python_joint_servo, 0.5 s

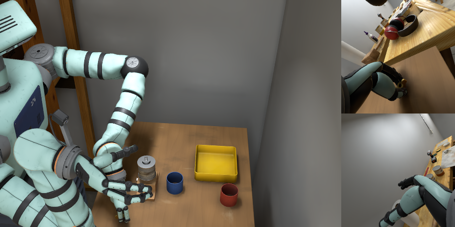R joints 60 24 28 135 63 -145 150, 475 -349 461, 92 38 -7, 37 -92 -13, 81, tips 13 -10 103, 18 89 104, 3 90 105. L joints 96 22 -102 108 55 -51 88, 358 -115 12, 0 0 -100, -53 85 0, 13, tips 13 -25 104, 20 -49 105, 5 -52 105. Torso joints 277. Base. Camera 578 -835 965, -7 79 -61, 100 9 -1
right.servo_j([1.045, 0.427, 0.495, 2.350, 1.105, -2.532, 2.614])
right.gripper.move(0.081)
right.move_thumb(0.013, -0.010, 0.103)
right.move_index(0.018, 0.089, 0.104)
right.move_middle(0.003, 0.090, 0.105)
left.servo_j([1.671, 0.379, -1.777, 1.887, 0.951, -0.894, 1.538])
left.gripper.move(0.013)
left.move_thumb(0.013, -0.025, 0.104)
left.move_index(0.020, -0.049, 0.105)
left.move_middle(0.005, -0.052, 0.105)
torso.move(0.277)
base.move(0.000, 0.000, 0.000)

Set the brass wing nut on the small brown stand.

right.servo_j([1.046, 0.426, 0.496, 2.351, 1.107, -2.535, 2.616])
left.servo_j([1.708, 0.404, -1.763, 1.919, 0.997, -0.906, 1.541])
left.gripper.move(0.054)
left.move_thumb(0.013, -0.003, 0.104)
left.move_index(0.020, -0.074, 0.105)
left.move_middle(0.005, -0.073, 0.105)
